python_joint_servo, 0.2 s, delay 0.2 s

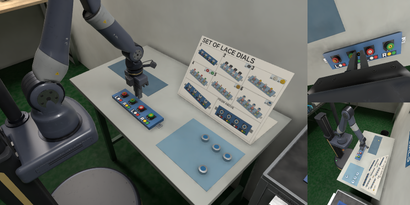R joints 3 37 110 1 33 -5, 416 -16 70, 1 1 -100, 1 -100 -1, 11. Torso joints 525. Base. Camera -6 -703 710, 45 61 -65, 77 -63 -6
arm.servo_j([0.051, 0.643, 1.913, 0.018, 0.580, -0.079])
arm.gripper.move(0.011)
torso.move(0.525)
base.move(0.000, 0.000, 0.000)

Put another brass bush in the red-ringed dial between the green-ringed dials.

arm.servo_j([0.161, 0.652, 1.959, 0.009, 0.527, -0.182])
arm.gripper.move(0.009)
